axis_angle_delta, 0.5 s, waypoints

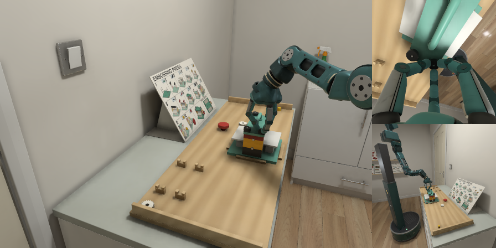R 199 -450 141, -1 1 -100, -82 57 1, 16, tips 0 -17 152, 14 8 152, -14 8 152. Base. Camera 569 315 528, -13 -90 -42, -99 14 -1

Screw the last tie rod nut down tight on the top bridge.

position: 0.1 0.0 -0.2; rotation: -0.03 -0.02 -1.00 32.0; gripper: 1.4; thumb: 0.0 0.2 0.0; index: 0.0 0.0 0.0; middle: 0.0 0.0 0.0
base: 0.0 0.0 0.0
